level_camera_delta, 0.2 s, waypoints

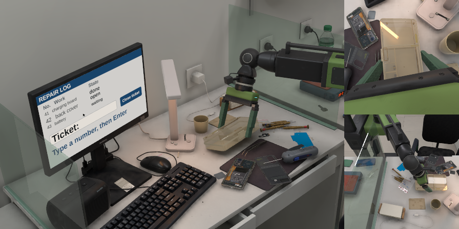R 169 963 1572, -24 90 -36, -74 7 67, 107. Camera 1010, -3 49 87, 100 5 0

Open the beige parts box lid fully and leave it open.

R498499503493501490499
